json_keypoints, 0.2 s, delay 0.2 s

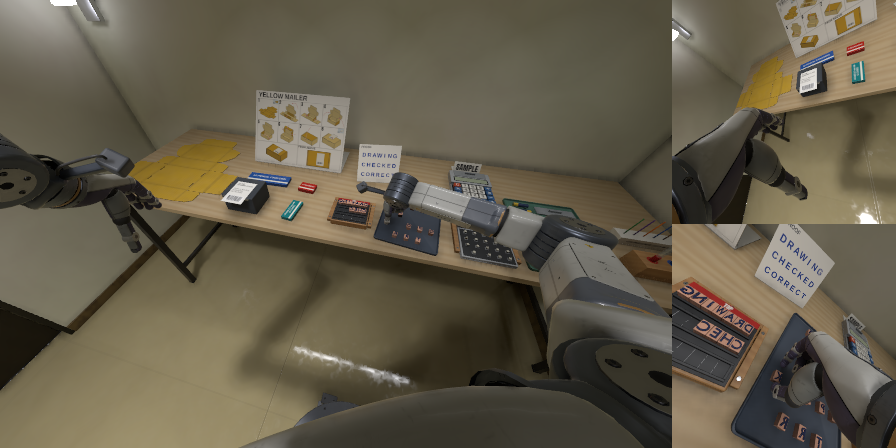R 610 -338 30, 0 0 -100, 84 -54 0, 16, tips 15 25 124, 15 68 125, 6 44 74, -10 40 66, -22 39 60. L 518 260 257, 0 0 -100, -100 0 0, 96, tips 15 12 123, 21 -106 124, 4 -106 125, -13 -107 122, -28 -104 102. Base. Camera 127 -21 573, 66 -18 -73, -26 -96 0
{"right": {"points": [609.7, -337.9, 149.8, 594.5, -328.2, 29.8, 624.7, -347.5, 29.8], "thumb": [15.4, 25.2, 124.0], "index": [15.4, 68.3, 125.5], "middle": [6.5, 44.0, 74.3], "ring": [-10.1, 40.5, 65.6], "little": [-21.6, 38.8, 59.6]}, "left": {"points": [517.6, 260.0, 376.8, 459.6, 260.0, 256.8, 575.6, 260.0, 256.8], "thumb": [15.0, 12.0, 123.1], "index": [21.1, -105.6, 124.2], "middle": [4.0, -106.2, 125.3], "ring": [-12.6, -106.9, 121.5], "little": [-28.2, -104.4, 102.2]}, "base": [0.0, 0.0, 0.000]}

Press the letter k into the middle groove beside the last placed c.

{"right": {"points": [608.9, -338.2, 139.3, 596.8, -330.5, 19.3, 620.7, -345.8, 19.2], "thumb": [15.4, 29.6, 124.0], "index": [15.5, 61.0, 125.5], "middle": [6.4, 44.0, 74.4], "ring": [-10.1, 40.6, 65.7], "little": [-21.4, 38.7, 59.7]}, "left": {"points": [517.6, 259.9, 376.8, 459.6, 259.9, 256.8, 575.6, 259.9, 256.7]}}
